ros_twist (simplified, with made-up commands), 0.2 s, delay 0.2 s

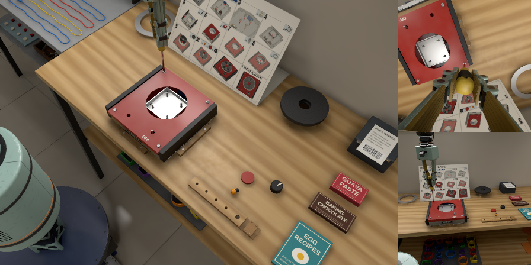R 296 -563 216, 1 0 -100, 97 23 1, 30. Base. Camera -534 -585 947, 54 -6 -84, -12 -99 0

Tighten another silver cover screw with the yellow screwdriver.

twist: {linear: {x: 0.001, y: -0.002, z: -0.001}, angular: {x: 0.00, y: -0.02, z: -0.11}}
gripper: {position: 0.020}
cmd_vel: {linear: {x: 0.000, y: 0.000}, angular: {z: 0.00}}
